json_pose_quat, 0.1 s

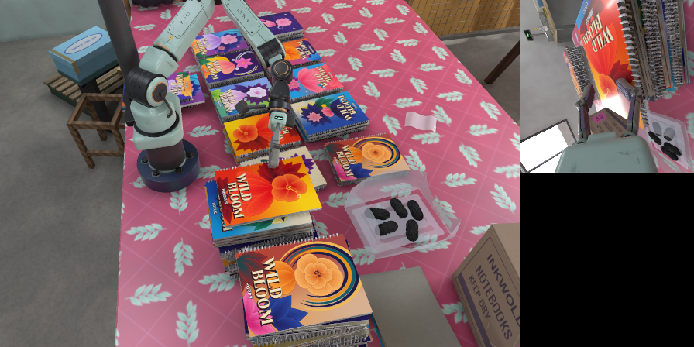R 252 -221 218, -27 -81 -53, 1 55 -84, 43. Camera 127 -778 847, 11 64 -76, 98 -19 -2
{"arm": {"position": [0.252, -0.221, 0.218], "rotation": [0.116, -0.067, -0.872, 0.471], "gripper": 0.043}}

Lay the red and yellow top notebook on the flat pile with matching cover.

{"arm": {"position": [0.265, -0.195, 0.230], "rotation": [0.116, -0.067, -0.873, 0.470]}}
